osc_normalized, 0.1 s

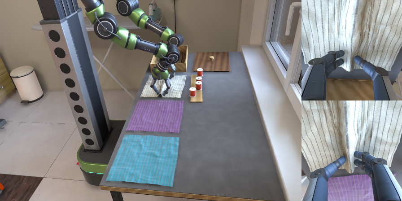R 407 -93 17, 1 0 -100, 100 1 1, 18, tips 0 -23 145, 12 13 147, -12 12 147. L 404 91 17, 0 0 -100, -100 0 0, 23, tips 0 14 146, 12 -26 146, -12 -26 146. Base. Camera 650 -1215 729, -22 80 -55, 97 20 -11

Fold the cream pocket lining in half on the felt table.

[0.000, 0.000, 0.000, 0.000, 0.000, 0.000, 0.77, 0.000, 0.000, 0.000, 0.000, -0.007, -0.003, 0.000, -0.013, -0.004, 0.000, 0.000, 0.000, 0.000, 0.000, 0.000, 0.71, 0.000, -0.006, 0.000, 0.000, 0.000, 0.000, 0.000, 0.000, 0.000, 0.000, 0.000, 0.000]
